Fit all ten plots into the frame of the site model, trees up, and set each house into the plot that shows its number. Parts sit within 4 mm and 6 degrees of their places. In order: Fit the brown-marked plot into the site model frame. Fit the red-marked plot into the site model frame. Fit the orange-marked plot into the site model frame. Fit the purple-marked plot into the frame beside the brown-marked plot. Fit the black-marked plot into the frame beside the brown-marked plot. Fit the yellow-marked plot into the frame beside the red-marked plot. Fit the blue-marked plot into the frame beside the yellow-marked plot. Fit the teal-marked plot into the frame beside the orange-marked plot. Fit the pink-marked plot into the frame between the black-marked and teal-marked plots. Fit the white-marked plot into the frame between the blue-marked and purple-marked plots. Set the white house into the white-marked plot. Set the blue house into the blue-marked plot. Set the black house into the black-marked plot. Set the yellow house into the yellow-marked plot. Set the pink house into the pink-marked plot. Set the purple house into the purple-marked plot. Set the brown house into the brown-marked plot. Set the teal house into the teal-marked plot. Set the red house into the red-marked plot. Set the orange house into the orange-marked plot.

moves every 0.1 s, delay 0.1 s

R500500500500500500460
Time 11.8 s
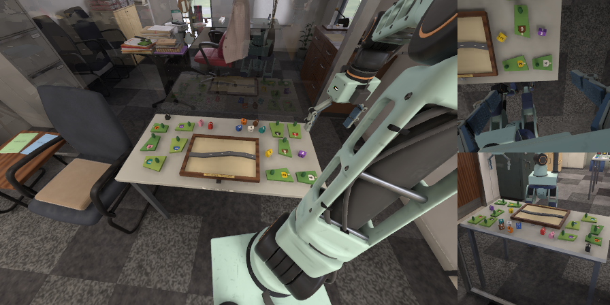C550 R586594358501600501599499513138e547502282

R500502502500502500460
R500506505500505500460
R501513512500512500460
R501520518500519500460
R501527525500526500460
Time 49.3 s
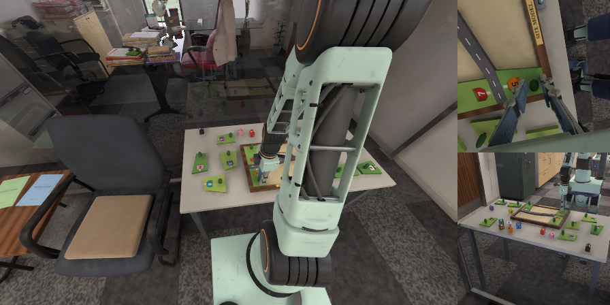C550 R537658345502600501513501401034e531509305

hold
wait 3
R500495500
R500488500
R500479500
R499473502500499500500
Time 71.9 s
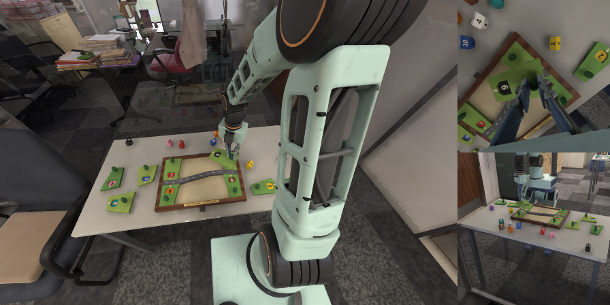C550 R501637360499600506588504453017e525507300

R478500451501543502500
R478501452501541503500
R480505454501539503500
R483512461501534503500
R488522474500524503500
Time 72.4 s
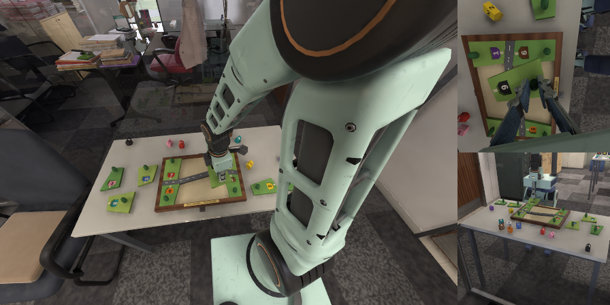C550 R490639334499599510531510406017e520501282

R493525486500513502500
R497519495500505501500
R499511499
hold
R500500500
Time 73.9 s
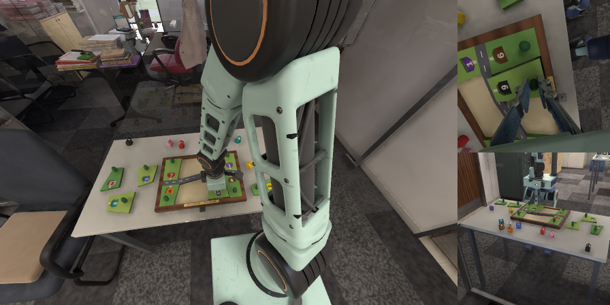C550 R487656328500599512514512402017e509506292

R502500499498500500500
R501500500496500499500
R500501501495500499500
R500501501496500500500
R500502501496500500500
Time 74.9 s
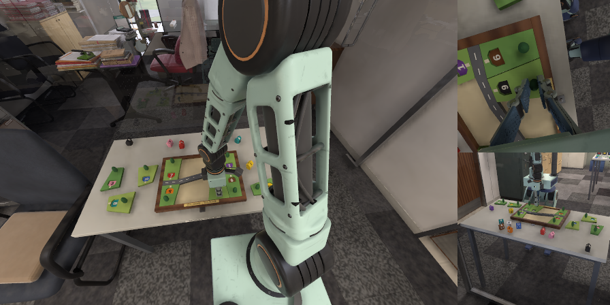C550 R488658329501600502515502401018e511508299

R501502501500500500520
hold
hold
hold
hold
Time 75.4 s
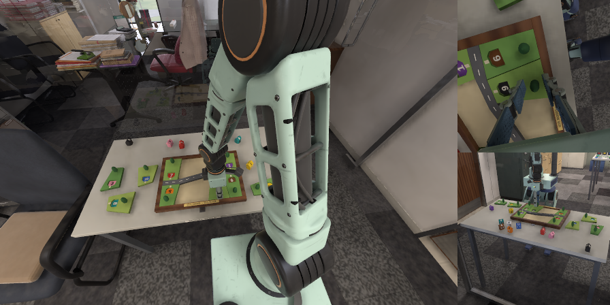C550 R488658329501600502515502401038e511508299

hold
R499494500
R500487500
R500478500
R501472500500499500500
R507475503499492500500
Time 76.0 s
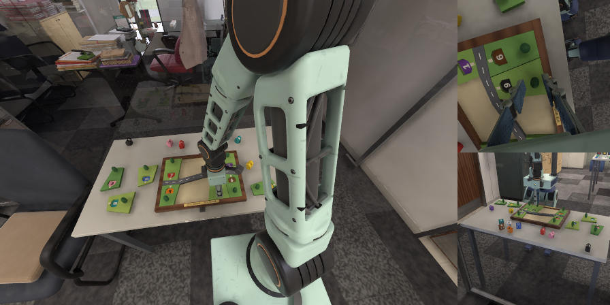C550 R488653329501600503515502401038e514506294

R515482507499483500500
R525490512499472500500
R532496514499464501500
R536501515500459501500
R537503514500457500500
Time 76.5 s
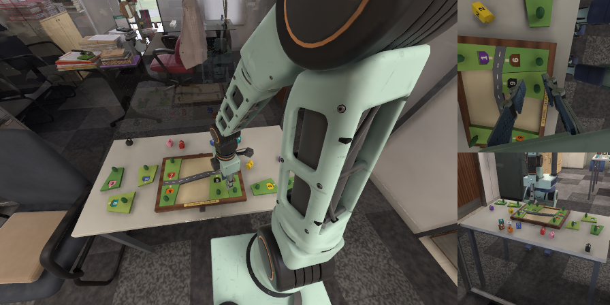C550 R499644334500600502552502415038e523502288

R538503513500456499500
R538503513500457499500
R537503512500457499500
R534503511500460499500
R528502509501467500500
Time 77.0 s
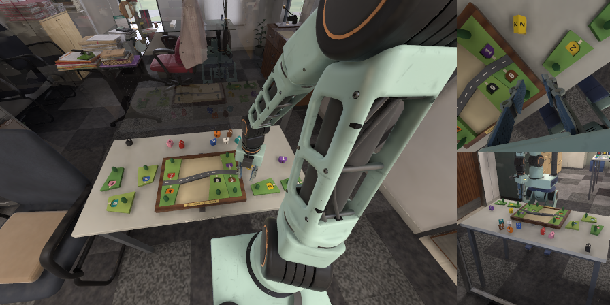C550 R520645341499600502598501479038e533503292

R522501507501474500500
R515501504500482499500
R509501502500489499500
hold
R501500500
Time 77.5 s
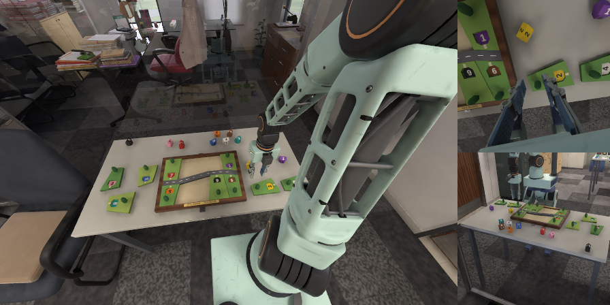C550 R531646344499600502597501523038e539504294

hold
hold
R501503495
R503508490500499500500
R504516486
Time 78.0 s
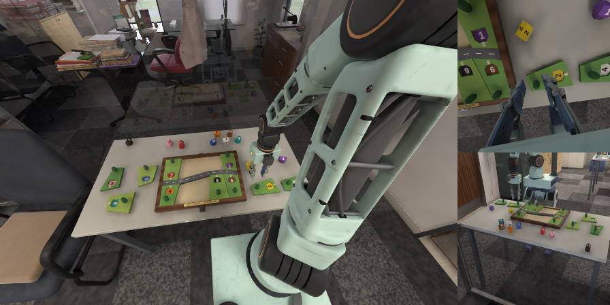C550 R531647343499600502597500524038e539504294

R504523485
R502525489499500500500
R501522495
R501515500
R500509500
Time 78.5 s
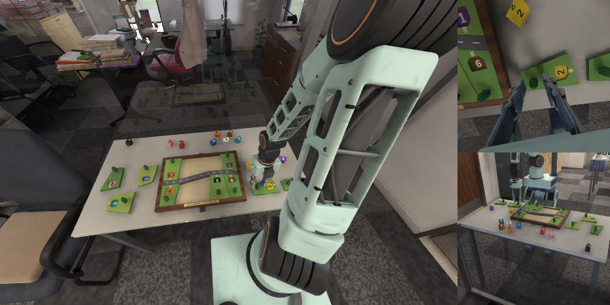C550 R533658338499600501597501525038e541508302

R500504500
hold
hold
R500500500500500499472
hold
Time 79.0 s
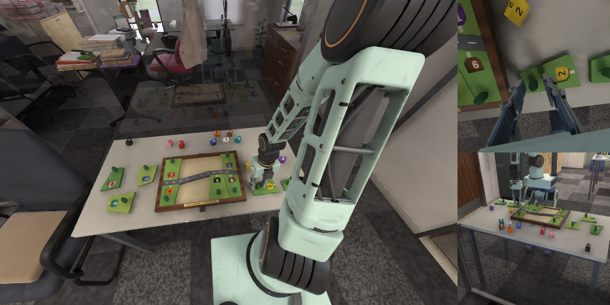C550 R533661338499600501597501525038e541510305

hold
hold
hold
hold
R500499500
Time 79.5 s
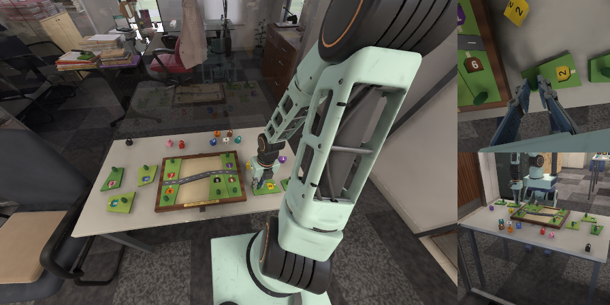C550 R533661338500600501597500525018e540510305

R500493500
R500485501e506492483
R500471500e503487469
R498460501500502500500
R486458506500507500500
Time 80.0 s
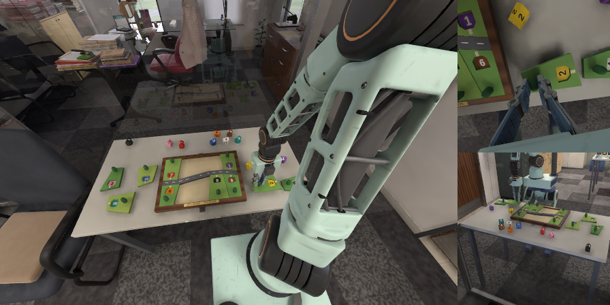C550 R533651338500600501597500524017e541506297

R473465512500514501500
R458478518499523501500
R447491522500529500500
R443498525500531500500
R442500525500533501500
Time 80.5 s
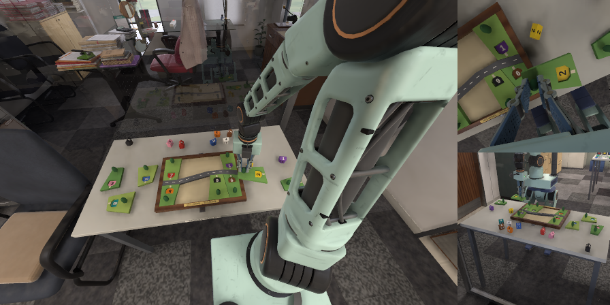C550 R515638345501600501600499491017e532502289

R442501525500533501500
R442501524500532500500
R442500524499533500500
R442500524498533500500
R442500524498532499500e469522528
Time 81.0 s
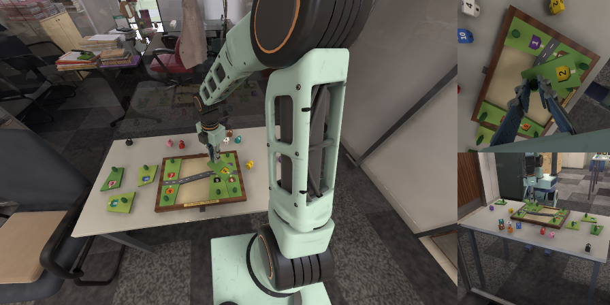C550 R479638360501600498572498430017e520510305

R442500524498532499500e467525526
R444502523498532499500e465528522
R448507521499529498500e465530520
R461517516499521498500e471528518
R477525510499513499500
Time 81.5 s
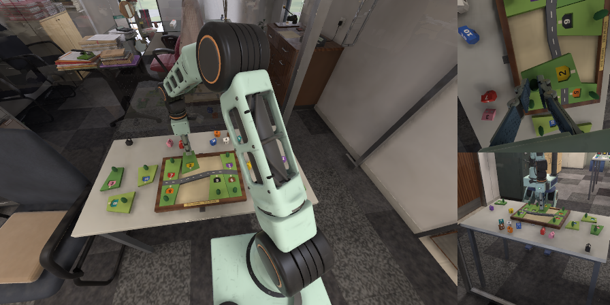C550 R449640372502600492523492403017e501525319

R490523505500507501500
R498515502
R500507500
hold
hold
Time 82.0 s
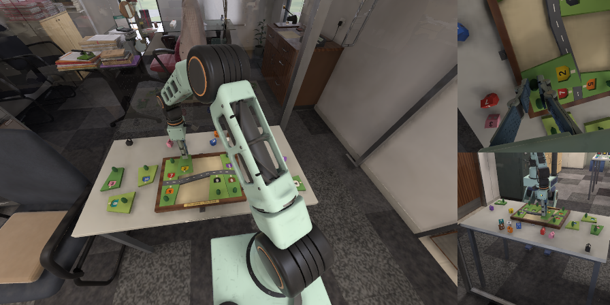C550 R445649374501600492514492401017e494533324

hold
R500506502498500500500
R501512503
R501513502
R500509500
R499506500
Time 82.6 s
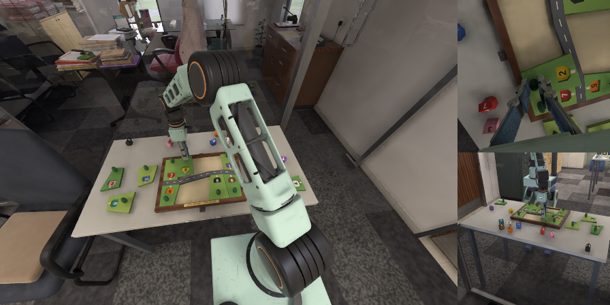C550 R445653374501599490514490401017e494536326

R500505501
R500502503
R499501503
R499500502502500500500
R499500501504500501500
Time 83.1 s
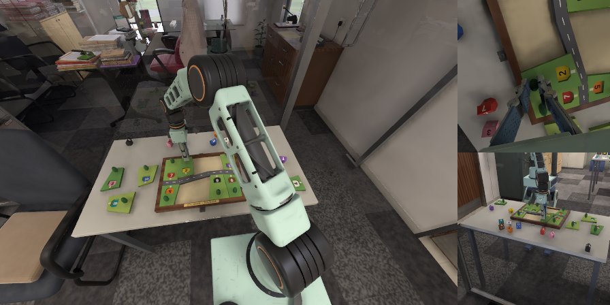C550 R445655375501599490514489402017e493538327

R499500500505500501500
R499501500506500501500
R499502500506500501500
R499503500504500501500
R499504501
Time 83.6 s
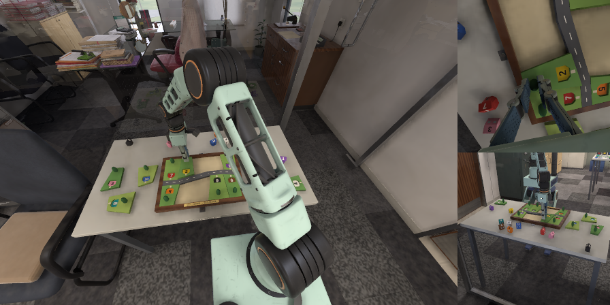C550 R445656374500600498514498401017e492534324

R498506501
hold
R499502501
R500499501501500500500
hold
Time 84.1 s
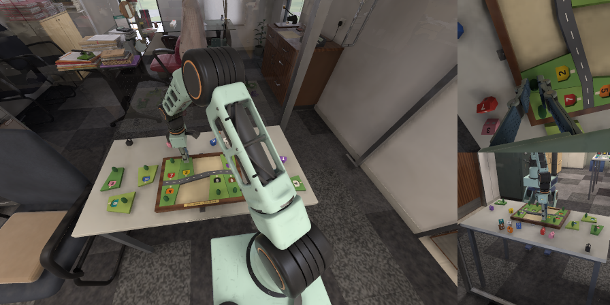C550 R444658374500600499514499401017e492534324

R500500501501500500520
hold
hold
hold
hold
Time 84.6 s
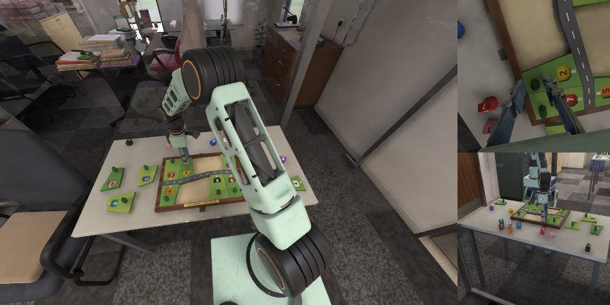C550 R444658374500600500514500401038e492534323

hold
R500494500
R499488500
R499479500
R498473500
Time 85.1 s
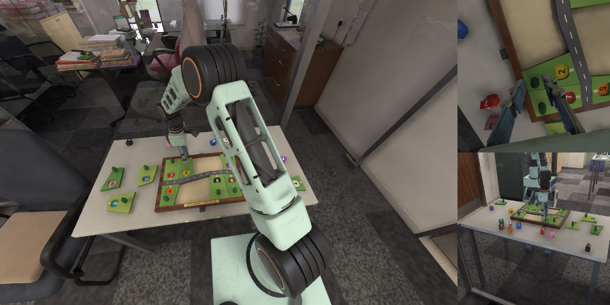C550 R444654374500600500514500401038e492532322

R489474497
R476481494501499500500
R460492490501498499500
R447499487501497499500e473518498
R442504486500497500500
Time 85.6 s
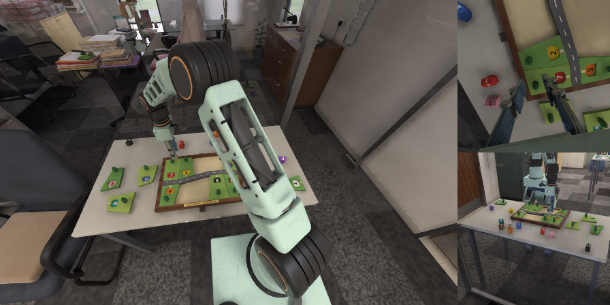C550 R431644371500600501516501401038e489530318

R445505487500498500500
R452504488500498500500
R462504490500498501500
R475502494
R485501497
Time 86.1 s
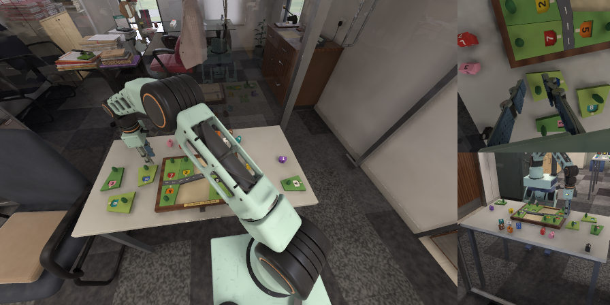C550 R405646364500600501520501402038e473544317

R493501499
hold
R500500500
hold
R499500500
R495503500500499500500
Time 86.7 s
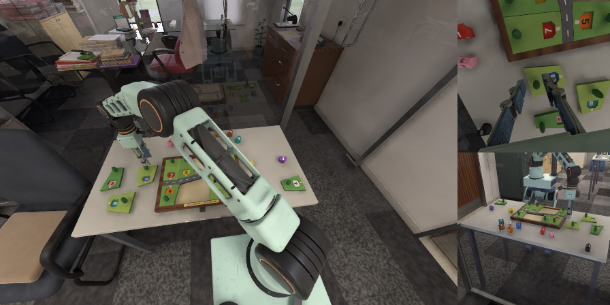C550 R402646363500600501520501402038e471546316

R490508499
R486517498
R485523498501500500500
R489525499
R495522499
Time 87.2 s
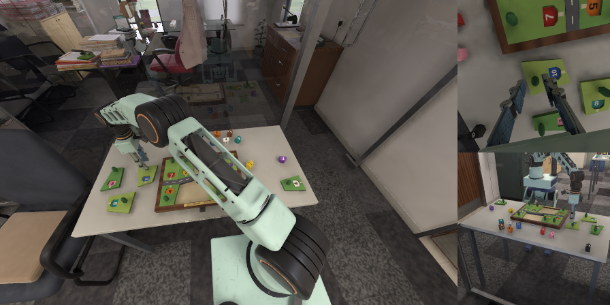C550 R397653363500600501521501402038e466554316

R500515500
R500509500
R500504500
hold
hold
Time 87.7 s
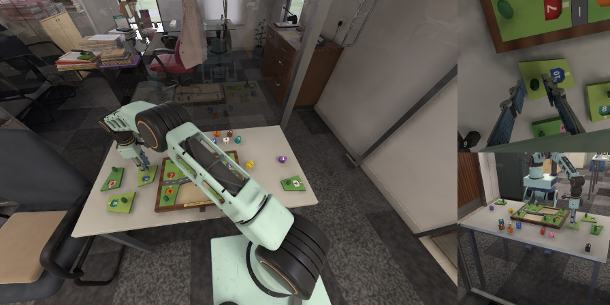C550 R396660362500600502521502402038e464558317

hold
hold
R500500500500500500472
hold
hold
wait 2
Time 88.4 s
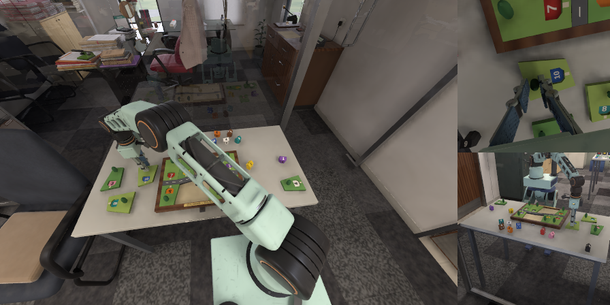C550 R396660362500600502521502402018e464558317

hold
hold
hold
R500496500
R500490500
R500478501
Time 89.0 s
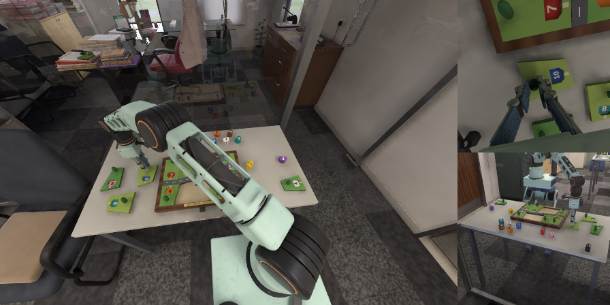C550 R396660362500600502521502402017e464558317

R501465500
R508458502
R522460504
R538471508499501500500e530464503
R553484511e537464505
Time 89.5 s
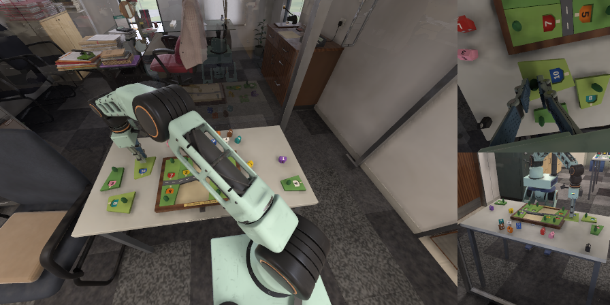C550 R400642363499600502521502402017e470546315

R563494514499502499500e539466504
R565498513498502499500
R566500513497502499500
R566500514495502499500
R563501513495502498500
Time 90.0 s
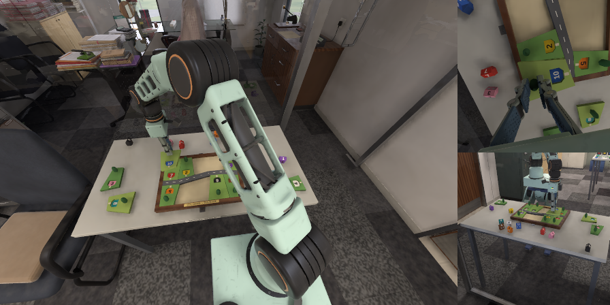C550 R433638371499600500517500402017e491528317

R561504513495502498500
R549511510496501499500
R534521507497501499500
R518524503498500498500
R506519501498500499500
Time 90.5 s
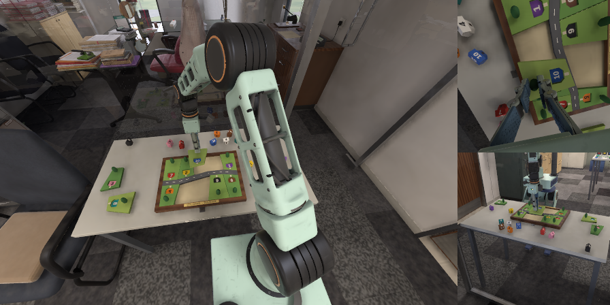C550 R462643377501600492514492401017e503526322

R501511501
hold
hold
hold
hold
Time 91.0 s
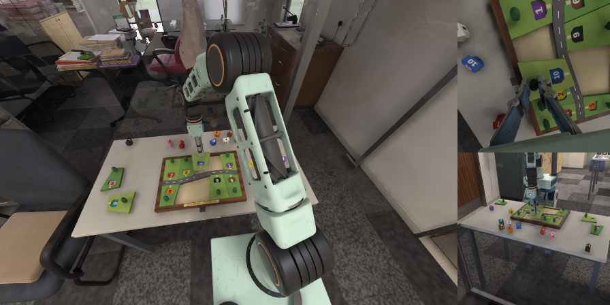C550 R464649377502600490514490402017e503529325

R500507499
R500514498e501505505
R500514498
R500510500501500500500
R499506501
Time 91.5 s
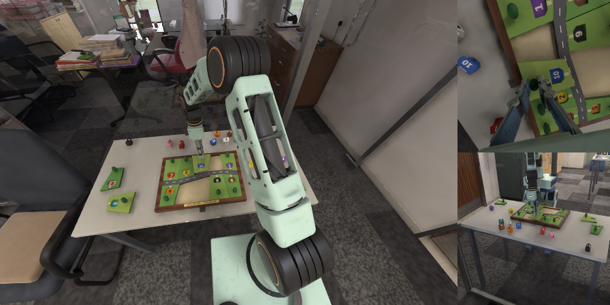C550 R464653377502599490514490402017e503531326

R499504501
R499502502
R499501503
R499500501502500501500
R499500500504500501500
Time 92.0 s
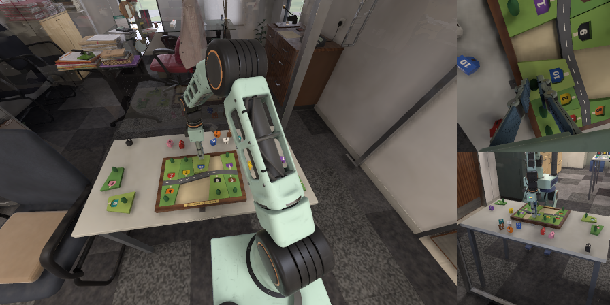C550 R463655377502600491514491401017e502532327

R500500499506500501500
R500501499506500501500
R499502499505500501500
R499504499504500500500
R499504499
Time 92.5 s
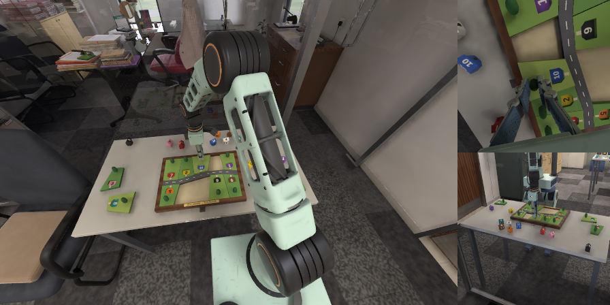C550 R463656377500600499514500401017e502528323

R500504499501500500500
hold
hold
R500501500500500500520
hold
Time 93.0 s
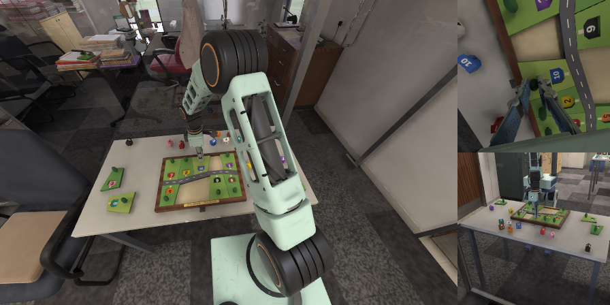C550 R463657376500600503514503401017e501528323

hold
hold
hold
hold
R500495500
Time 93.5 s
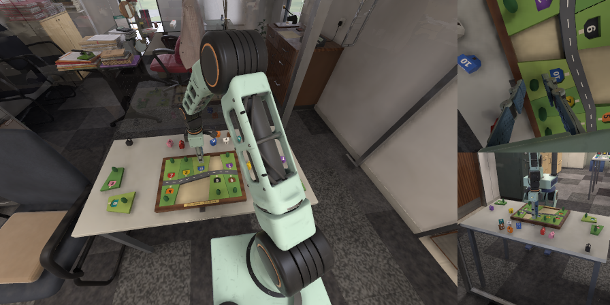C550 R463658376500600503514503401038e501528323

R500488500
R500479500
R498472499499499500500
R491474494499495500500
R482481489500490499500
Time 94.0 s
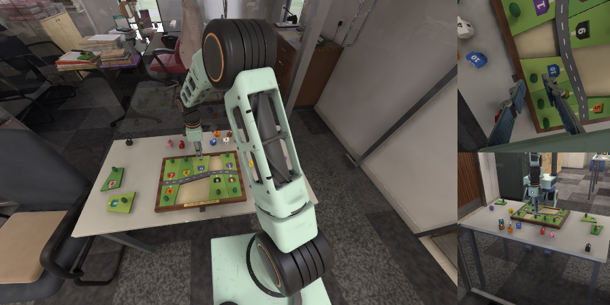C550 R462648376499600502516502401038e503524319

R468489481500482499500
R457496474500476500500
R452501471500473500500e485506498
R450502469499472500500
R450502469499472500500
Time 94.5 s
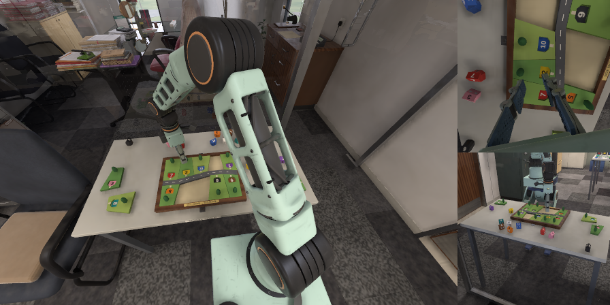C550 R444644364500600502549502413038e497523315

R449502468500471500500
R449503469500471500500
R449503469500472500500
R449502469500472501500
R449502468500472501500
